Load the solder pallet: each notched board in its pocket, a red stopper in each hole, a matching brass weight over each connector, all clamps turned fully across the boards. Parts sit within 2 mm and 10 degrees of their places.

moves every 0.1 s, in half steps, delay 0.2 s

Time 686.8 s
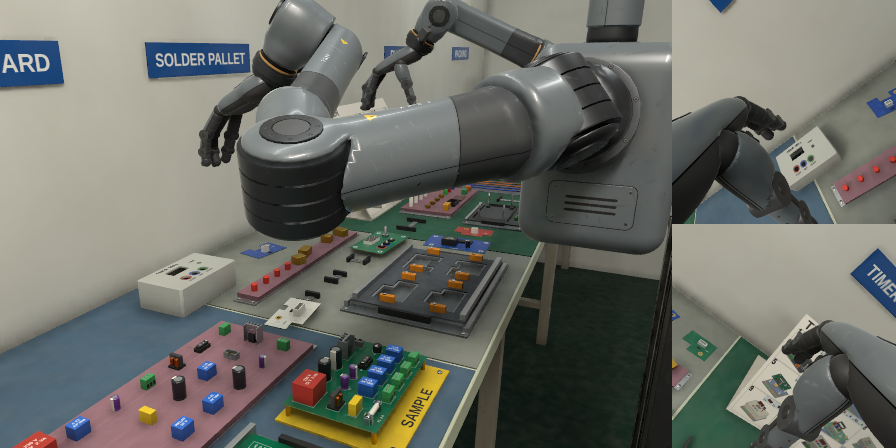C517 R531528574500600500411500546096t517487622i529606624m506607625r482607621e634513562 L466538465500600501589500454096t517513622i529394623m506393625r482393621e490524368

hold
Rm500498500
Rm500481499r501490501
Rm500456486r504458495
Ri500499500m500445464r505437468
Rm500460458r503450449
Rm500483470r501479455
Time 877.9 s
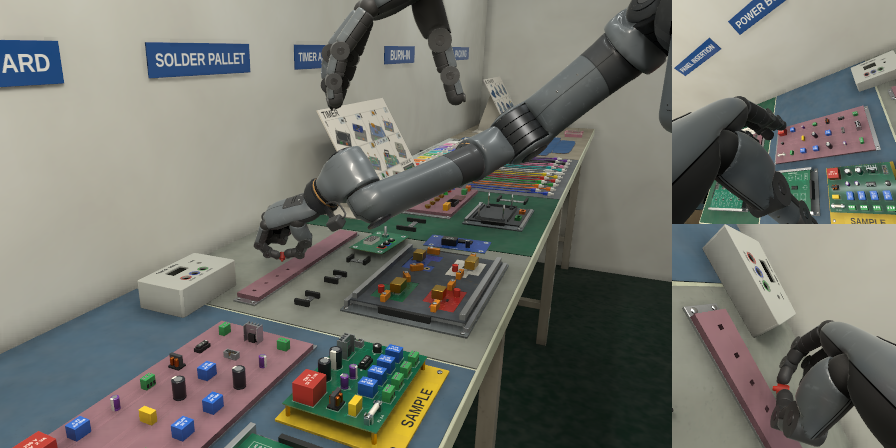C517 R474588490489593535402484513000t517533607i525554609m506544570r487541562e585535507 L513508391500600500600500498096t517513622i529394623m506393625r482393621e577494314

R496514489527476513500
R497520495514486509500
R500516498505494505500
hold
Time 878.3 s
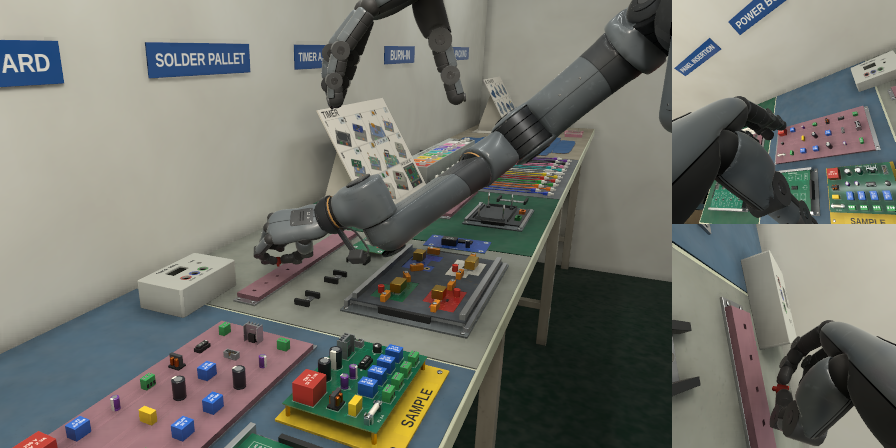C517 R472589487467576556406473480000t517533608i525554609m506544571r487541562e586536508 L514508391500600500600500498096t517513622i529394623m506393625r482393621e577494314

hold
R500498500
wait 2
R498502502
R498506502
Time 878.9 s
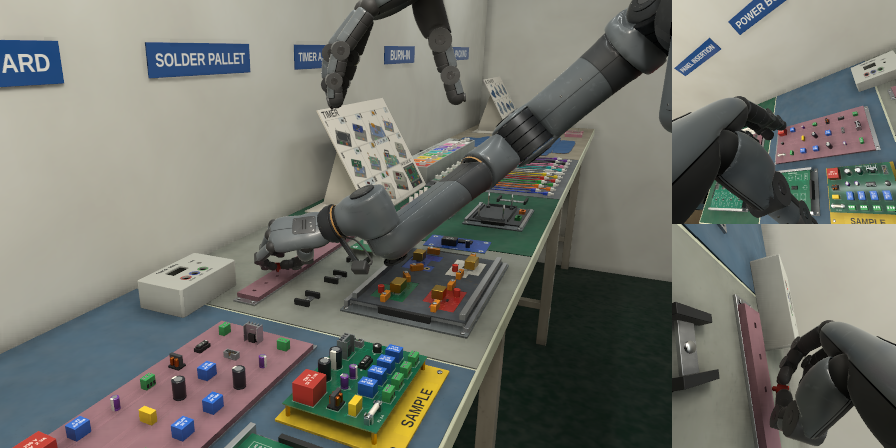C517 R472591486464574556407472477000t517533608i525554609m506544571r487541562e587536508 L514508391500600500600500498096t517513622i529394623m506393625r482393621e577494314

R500508500
R500508500
R500508500
R500506500
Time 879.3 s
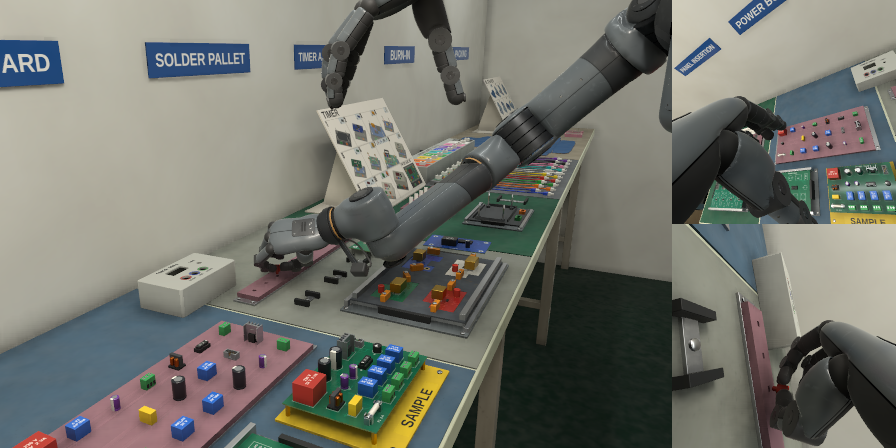C517 R472593487464574556407472477000t517533608i525554609m506544571r487541562e586537507 L514508391500600500600500498096t517513622i529394623m506393625r482393621e577494314

R502504498
hold
hold
hold
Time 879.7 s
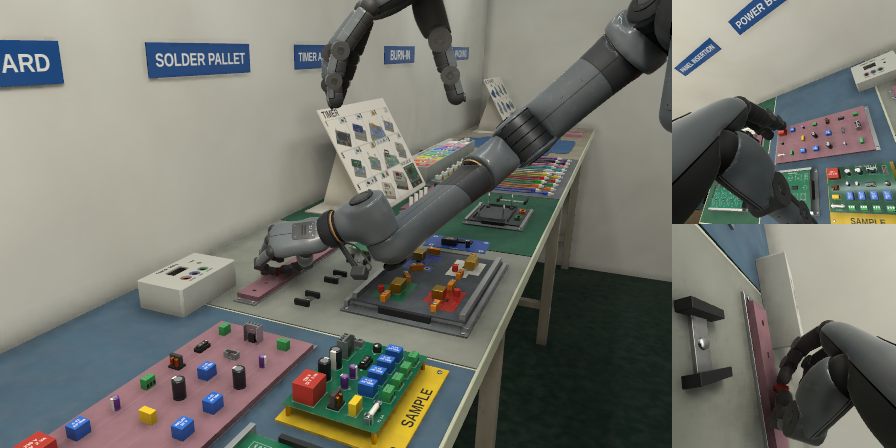C517 R472594486464574556407471477000t518533608i525554609m506544571r487541562e586537506 L514508391500600500600500498096t517513622i529394623m506393625r482393621e577494314

Rt500501500i500499499
Rt501500500i500499500
Rt500499500i500501500
Rt500498500i500502500
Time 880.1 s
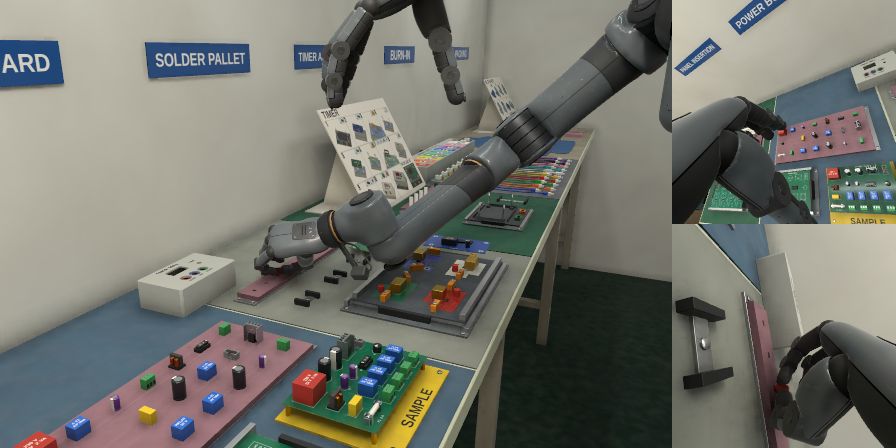C517 R472594486464574556407471477000t517533608i525554609m506544571r487541562e586537506 L514508391500600500600500498096t517513622i529394623m506393625r482393621e577494314

Rt500497500i500503500
R500500500t500495500i501507500m500500501r500500501
Rt500492501i501511500m500500502r500499503
Rm500500503r500499503
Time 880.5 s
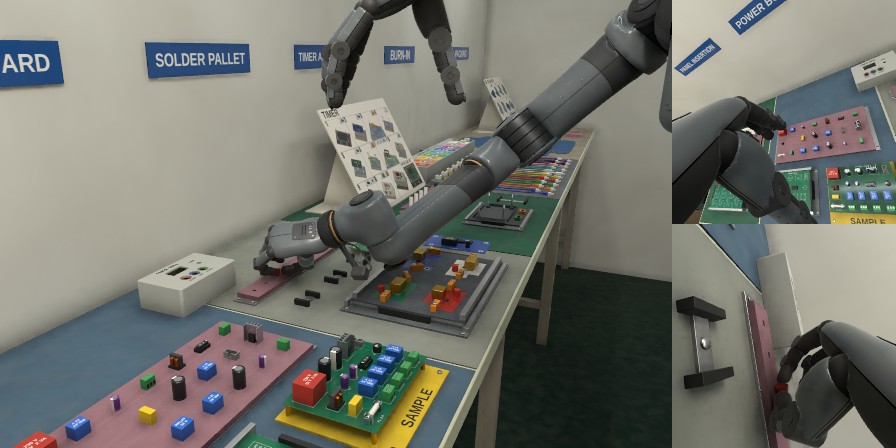C517 R472594486464574556407472477002t518531608i525556610m506544571r487541562e586537506 L514508391500600500600500498096t517513622i529394623m506393625r482393621e577494314

Rt500494501r500499503
Rt500496499i500501499m500500502r500500502
hold
hold
hold
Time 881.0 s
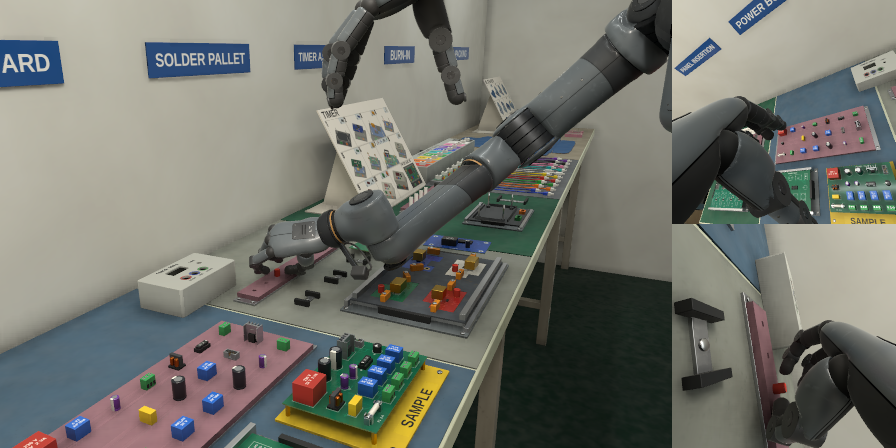C517 R472594486464574556407472477015t517524607i526567609m506544574r487540566e586537506 L514508391500600500600500498096t517513622i529394623m506393625r482393621e577494314

Rt501499500
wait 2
R500498500t501500501
R500490500
R500480500498500498500
R500468500493500495500t500502500e498486519
R499464504484500489500t500503500
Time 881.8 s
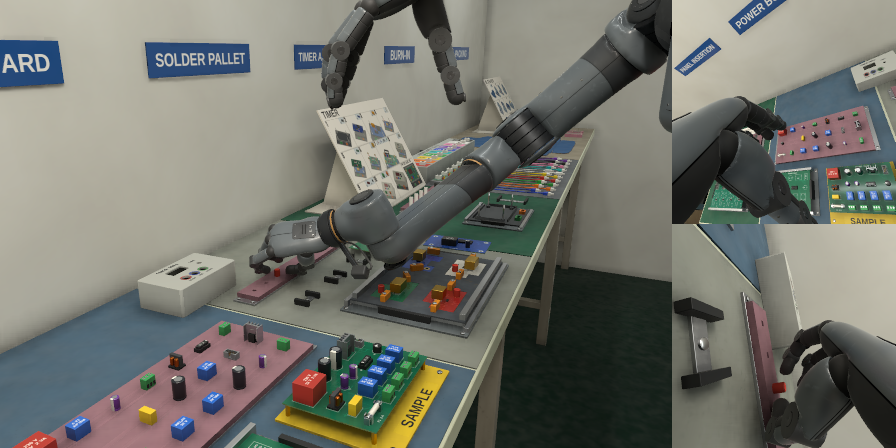C517 R472593486464574556407472477016t518523607i526567609m506544575r487540567e587537507 L513508391500600500600500498096t517513622i529394623m506393625r482393621e577494314

R497466507469500480500
R495472507460500473500
R495474505458500472500
R496476503456500472500
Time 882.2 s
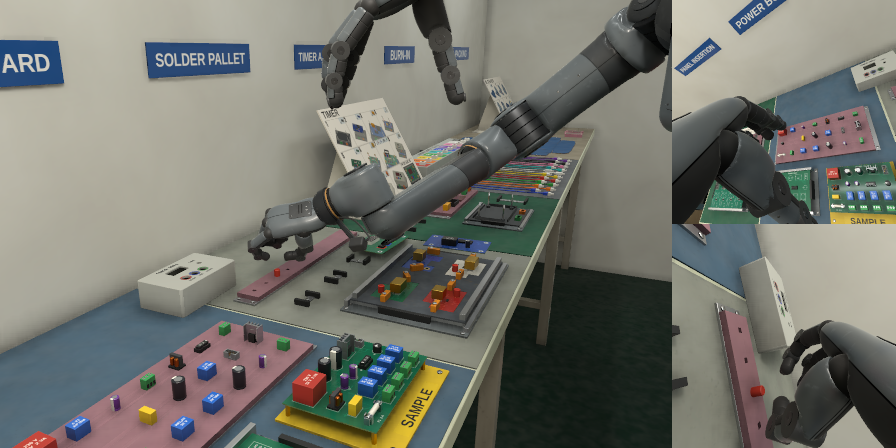C517 R472587487471584546405477481013t518526608i526567609m506544575r487540567e586533512 L514508391500600500600500498096t517513622i529394623m506393625r482393621e578494314

R497476505456500472500
R497476505462500475500
R497478505471500479500
R498486502481500487500
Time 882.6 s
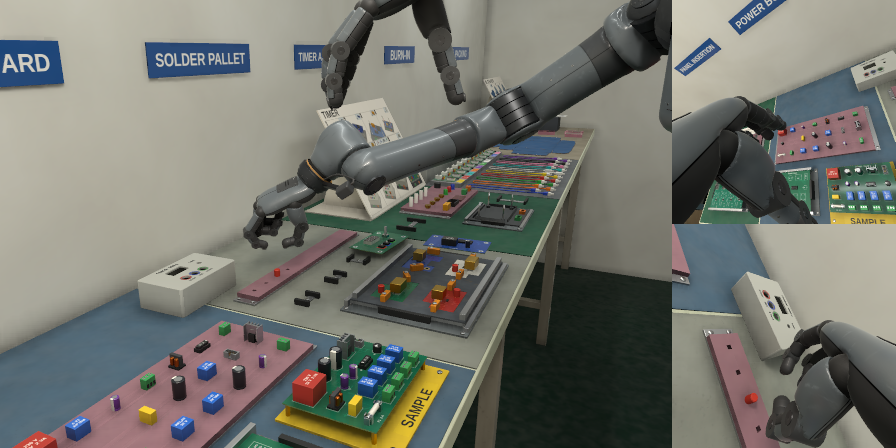C517 R471583487488597519402490486013t518526608i526567609m506544575r487540567e583527516 L513508391500600500600500498096t517513622i529394623m506393625r482393621e578494314

hold
hold
hold
Rt499499501i500501502
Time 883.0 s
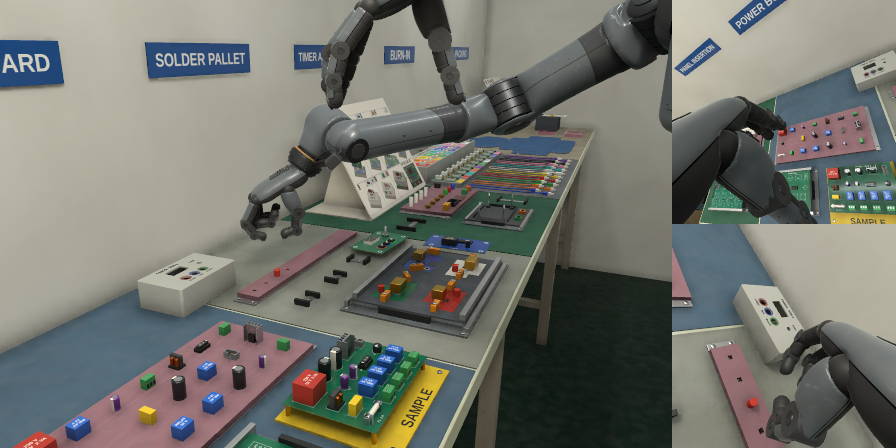C517 R471579487500600500401500486013t518526608i526567609m506544575r487540567e581524517 L513508391500600500600500498096t517513622i529394623m506393625r482393621e578494314

Rt499494508i500509511
Rt499480515i502523516
Rt500470513i503531512
Rt500470506i502525504
Ri501514498
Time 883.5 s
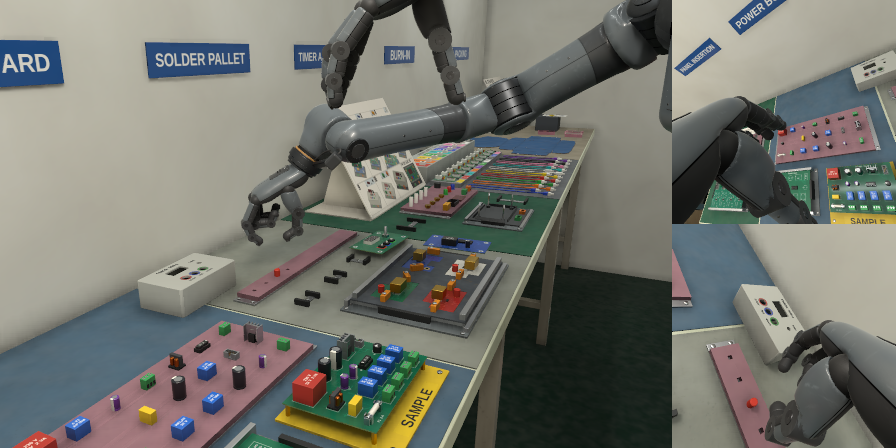C517 R471579487500600500401500487020t517522613i526573617m506544575r487540567e581524517 L514508391500600500600500498096t517513622i529394623m506393625r482393621e578494314

Rt500491498
hold
hold
hold
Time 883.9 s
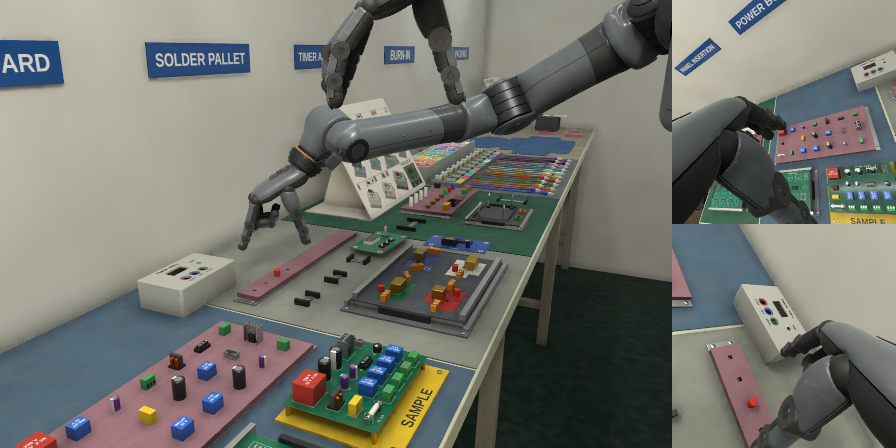C517 R471579487500600500401500487068t516489622i529602625m506544575r487540567e581524517 L514508391500600500600500498096t517513622i529394623m506393625r482393621e578494314

hold
R502500500500504500500t500505502i500501500
R502502498500508500500t500513502i499495500
R502504498500508500500t500511501i499489500
R502504500500508500500t501511501i499488500
R502502500500508500500i499489500
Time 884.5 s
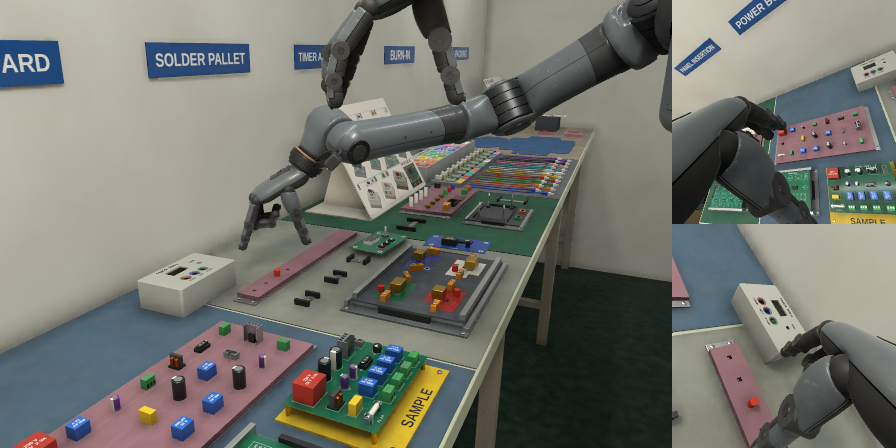C517 R471579487500600500401500489064t516492623i528601625m506544575r487540567e581524517 L514508391500600500600500498096t517513622i529394623m506393625r482393621e578494314

R502502500500508500500t500503499i499488500
R502504500500508500500t500503498i499489500
R500504500500510500500t500507499i499489500
R500502498500510500500t500509500i499488500
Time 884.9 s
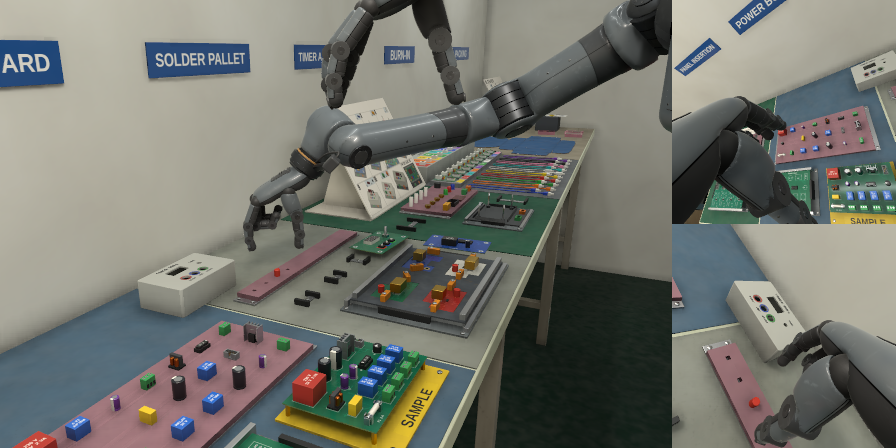C517 R472580487500600500400500496044t517503625i527584625m506544575r487540567e582525516 L514508391500600500600500498096t517513622i529394623m506393625r482393621e578494314

R502502498500508500500t500510500i500494500
R502504500500508500500t500510500i500495500
R502502500500508500500t500509500
R502502500500508500500t500505500
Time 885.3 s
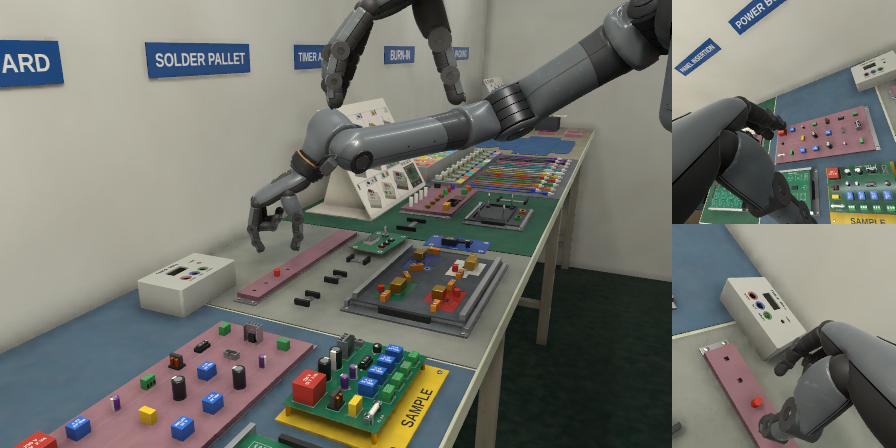C517 R472581486500600500400500503029t517512624i526571625m506544575r487540567e582526515 L513508391500600500600500498096t517513622i529394623m506393625r482393621e578494314

R500502500500508500500t500507499i499490498m500500499r500500499e498498500
R500504500500508500500t500501500i500500499m500500501r500500501
R500502500500508500500t500504499i500498499m500500501r500500501
R502506500t500501500i501505501
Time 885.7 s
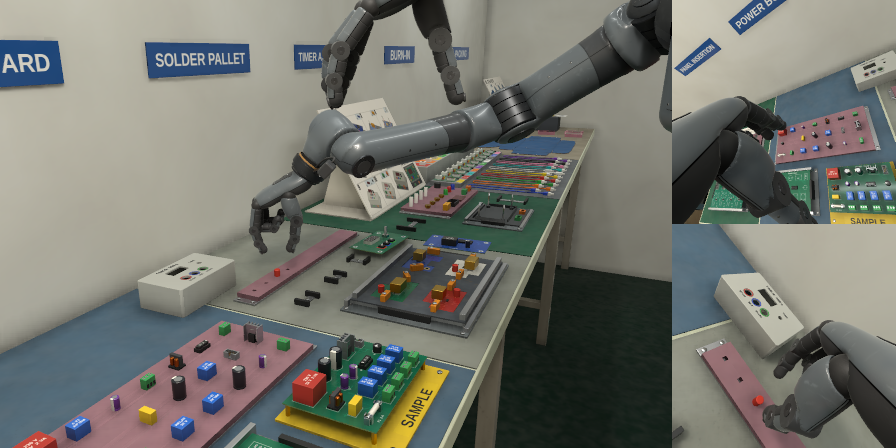C517 R472581486500600500400500509017t517521624i525566625m506544575r487540566e582527515 L514508391500600500600500498096t517513622i529394623m506393625r482393621e577494314

R502508500500502500500
R500510498r500500499
R500512498
R500510500
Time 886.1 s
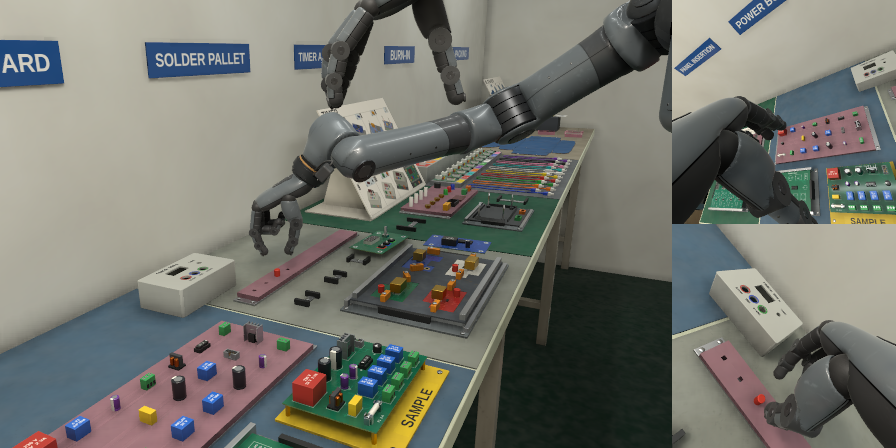C517 R472583486500600500401500513016t517524623i525568625m506544575r487540567e582528514 L514508391500600500600500498096t517513622i529394623m506393625r482393621e577494314

R500510502
hold
hold
hold
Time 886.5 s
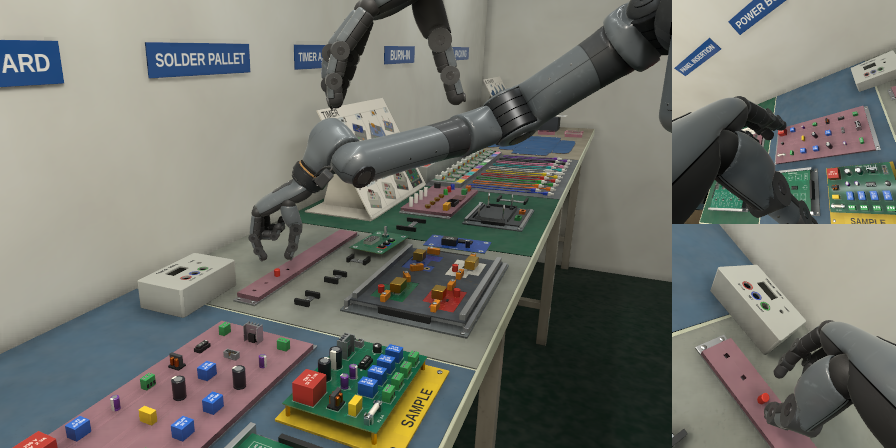C517 R472585486500600500401500513016t517524623i525569625m506544575r487540566e582528513 L513508391500600500600500498096t517513622i529394623m506393625r482393621e577494314

R502516500t500505500i500495500
R502530500
R500530498i499494500
R500522500t499504500i499494500
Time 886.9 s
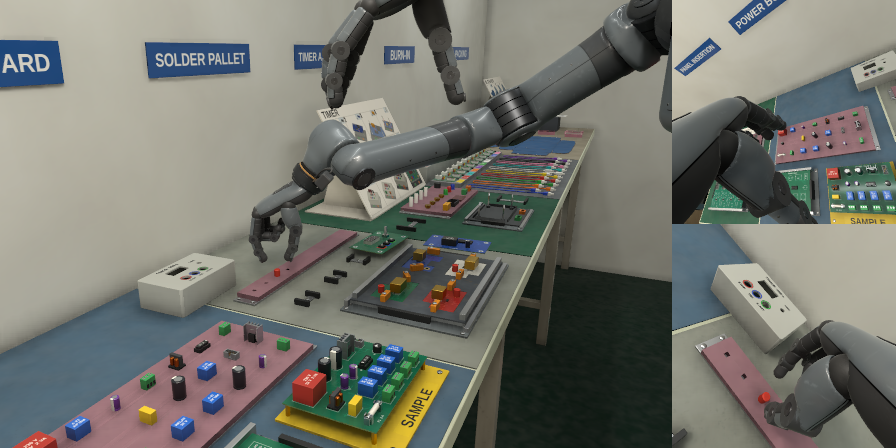C517 R472586486500600500401500513015t517525623i525568625m506544575r487540566e582529513 L514508391500600500600500498096t517513622i529394623m506393625r482393621e577494314

R500512500i499494500
Rt500503500i500494500
Rt500504500i499494500
Rt500504500i499494500
